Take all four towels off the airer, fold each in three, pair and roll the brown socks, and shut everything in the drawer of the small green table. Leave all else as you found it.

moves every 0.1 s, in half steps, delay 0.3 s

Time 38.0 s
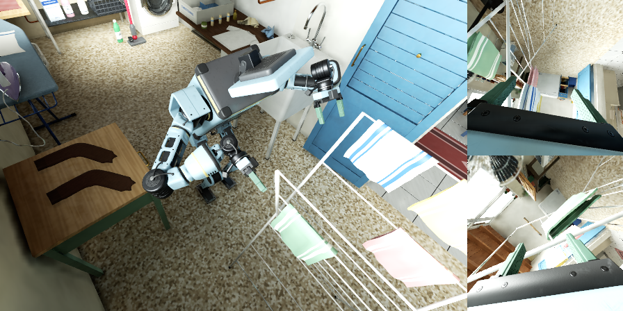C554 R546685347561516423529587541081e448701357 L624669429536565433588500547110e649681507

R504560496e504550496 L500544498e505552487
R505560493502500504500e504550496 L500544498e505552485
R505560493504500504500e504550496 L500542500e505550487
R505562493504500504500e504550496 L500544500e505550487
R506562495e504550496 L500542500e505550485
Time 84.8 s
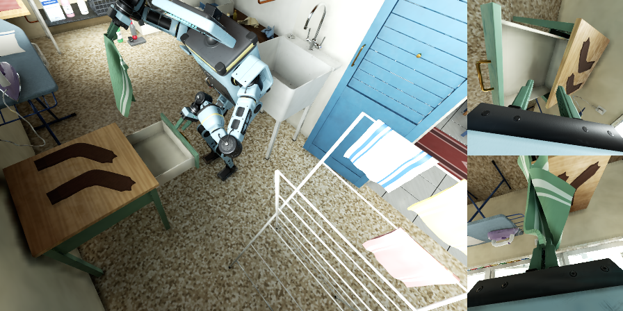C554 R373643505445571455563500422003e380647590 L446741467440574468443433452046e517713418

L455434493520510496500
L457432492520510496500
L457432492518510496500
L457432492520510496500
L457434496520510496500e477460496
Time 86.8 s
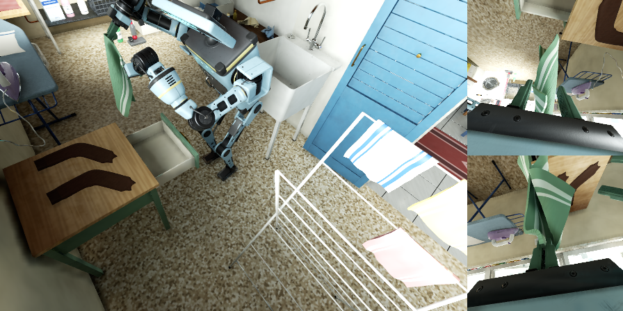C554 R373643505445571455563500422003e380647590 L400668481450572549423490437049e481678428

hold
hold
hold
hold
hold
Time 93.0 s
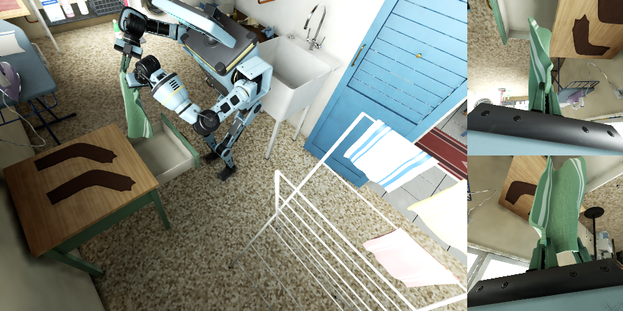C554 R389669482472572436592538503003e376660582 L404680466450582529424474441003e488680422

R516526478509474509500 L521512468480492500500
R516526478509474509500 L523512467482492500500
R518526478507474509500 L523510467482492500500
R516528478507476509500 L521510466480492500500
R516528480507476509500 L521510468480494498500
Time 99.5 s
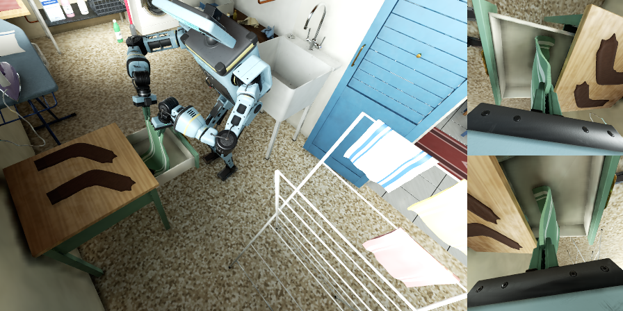C554 R404736475505590456575526560003e378689573 L425736449467594500425474439003e511702415

hold
hold
hold
hold
hold
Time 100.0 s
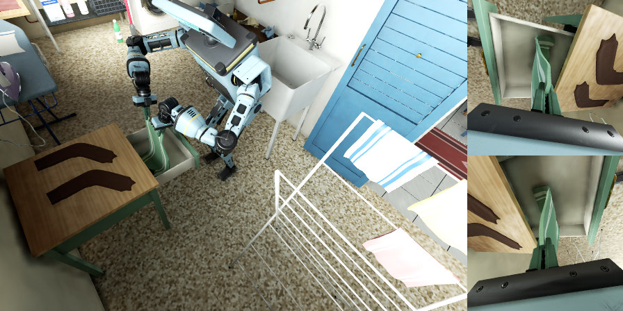C554 R404736475505590456575526560003e378689573 L425736449467594500425474439003e511702415

hold
R491518495504500498500e501500494 L493518493502500496500
R485536488506500495500e503508492 L485536488505500493500
R480546484505498493500e507516485 L480546486507500493500
R482546486505498493500 L480544484505500493500
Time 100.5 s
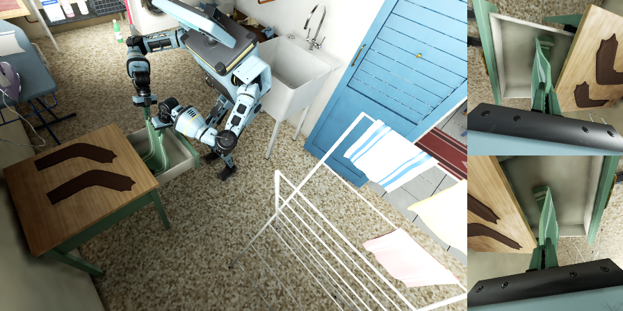C554 R404736475505589456575526560003e378689573 L425736449467594500425474439003e511702415

R482542486503500494500 L482542486505500493500
R482542486503500494500 L482542486506500495500
R480540484 L480540484502500498500
R480538484 L480536484
R480536484 L480534484
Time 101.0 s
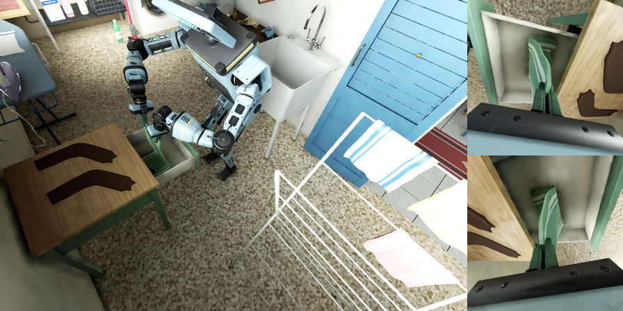C554 R400746471510591460576519562003e379693569 L420747446473596504423481438003e508705418

R480536486500500502500 L482536484
R480536484 L480538484498500502500
R480536484498502502500 L480536484
R480536484 L482536484
R480536486 L480536484
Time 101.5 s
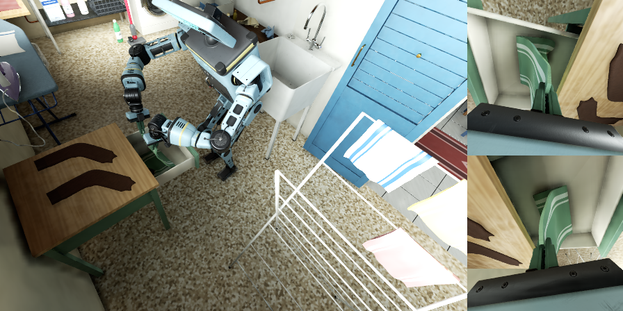C554 R394757467511591461576518563003e382698565 L415757441474596505423483438003e505708421

R478536484500500502500 L480536482498500502500
R480536484e512512481 L480536484
R480536484498500502500e510510481 L482536484
R480534486 L482532486
R487520491 L489520491
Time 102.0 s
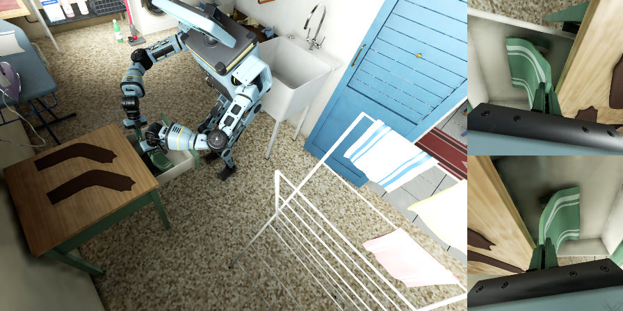C554 R389767462510591460576519562003e385703560 L410767437472596504423481439003e501711424

hold
L500500500
hold
L500500500500500500500
hold
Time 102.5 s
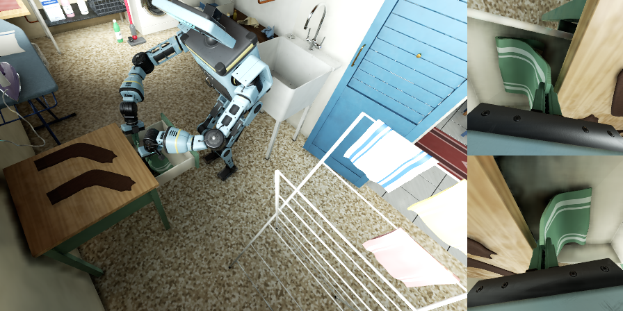C554 R385773459509591459576521562003e387705556 L406774434472596504424480439003e498713427

L500500500
R502508502500500502500 L500508502498500502500
R502520504503502508500 L502518502496500504500e508504499
R505528506503502510500 L504526504496500504500e510508501
R505528506503502510500 L504528504497500506500e510512501
R507528509499502510500 L509530507495500507500
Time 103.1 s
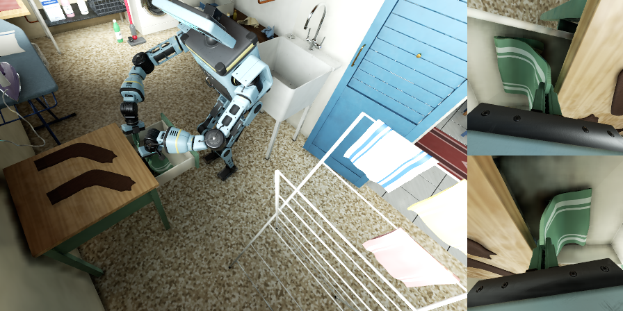C554 R385774460507591459576522561003e387705557 L406775434470595503424478439003e499714427

R511528511495500511500 L513526509493500509500
R513528513493500511500 L515526512493500509500
R515528512493500509500 L515528512493500509500
R517528512493500509500 L515528512493500509500
R518528514493500509500 L515528512493500511500
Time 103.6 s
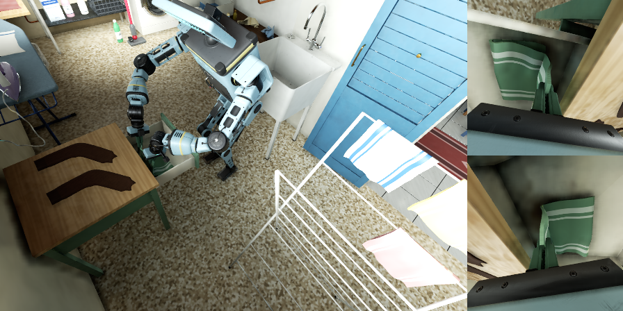C554 R387782462498591458574529560003e388708558 L408782436464593498426470440003e503717427

R515526512491500509500 L515528512491500511500
R515528512491500509500 L515528512491500509500
R518526514493500509500 L516526514493500509500
R518522516495500509500 L518522514495500509500
R518520514495500509500 L520520514493500509500
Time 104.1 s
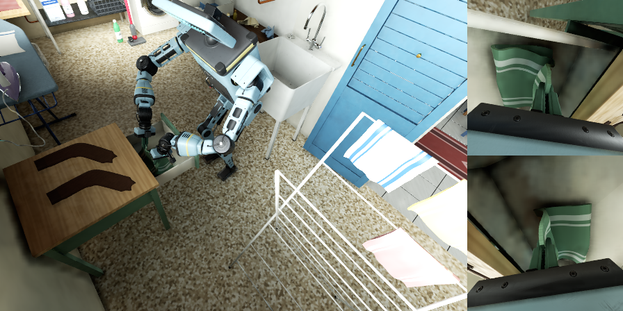C554 R392790465491587452572540558003e389713563 L413790439457590492429460442003e510722428

R518520514493500509500 L520520516493500507500
R520520516493500509500 L518520516495500507500
R520518516493500509500 L518518514495500507500
R520518514495500507500 L520520516493500509500
R518520514495500507500 L520520514493500509500
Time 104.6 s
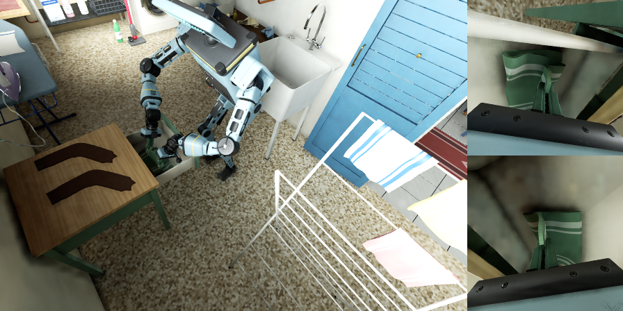C554 R396796469484583447568548555003e392719568 L417796443450586487432452445003e516728430

R518520516495500509500 L520520516495500507500
R520520516493500509500 L518518514495500507500
R515514512 L513514511495500507500
R507506505e502502504
Re498496496
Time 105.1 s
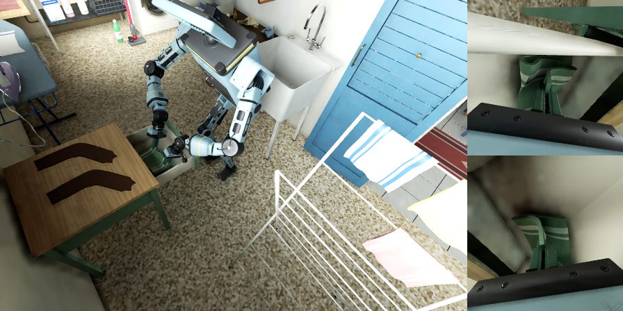C554 R402801473478579443565556552003e396726573 L423801447445582482435445448003e522732432

hold
hold
R500500500
hold
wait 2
R502502502 L506502499
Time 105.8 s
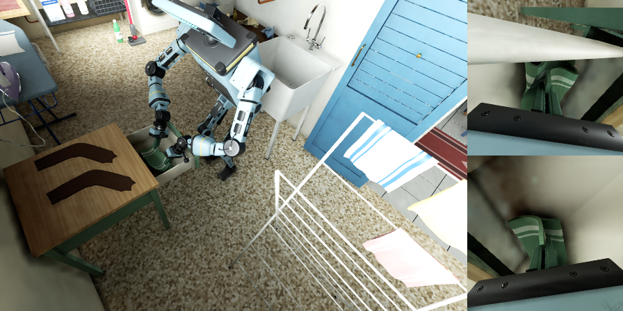C554 R403802475477578442564557551003e397728574 L424802448443580481436443449003e524734434

R504504504 L512504497
R506504503498498502500 L516504496
R506504503 L512502497500500500500
L508502497
hold
hold
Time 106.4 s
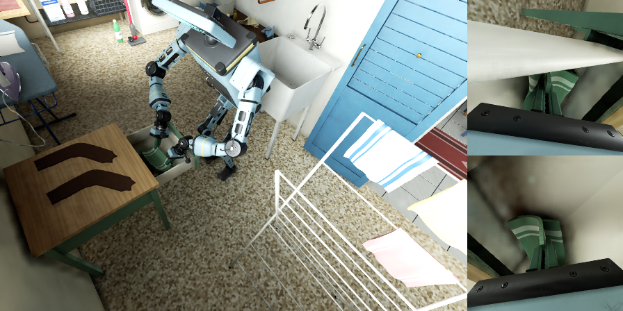C554 R404803475477578441563558552003e397728575 L426803448443580481436443448003e526734433

hold
R498500500502500500510 L500500498500500500510
R498500500502502500517 L500500498500500500517
hold
R500500500 L500500500
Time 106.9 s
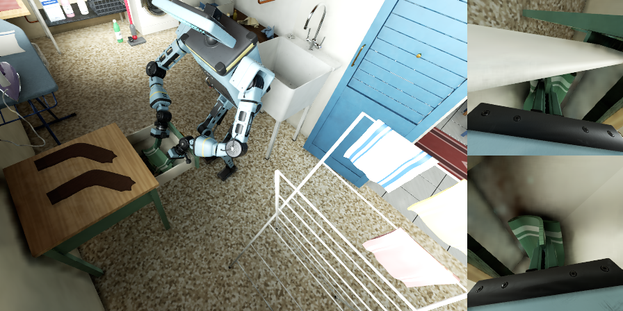C554 R404803475477578441563558552005e397729575 L427803447443580481436443448005e527734433

hold
R500498502 L500498500
R507490505504500496500 L507492505502500498500
R513484511505500493500 L513484511505500493500
R515480512507500491500 L515480512507498491500
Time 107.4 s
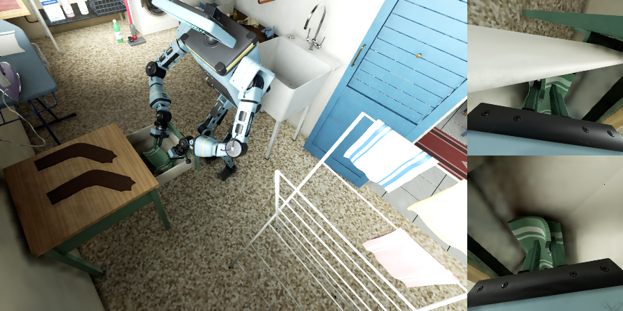C554 R404803475477578442564557552020e397728575 L427803447443580481436443448020e527734433

R515480512507500491500 L515480512507500491500
R515478510507500491500 L515480512507500491500e498484484
R515480512507500491500 L515478512505500491500
R511470509 L509468509504500496500
R505458506502500498503 L507460507502500498503
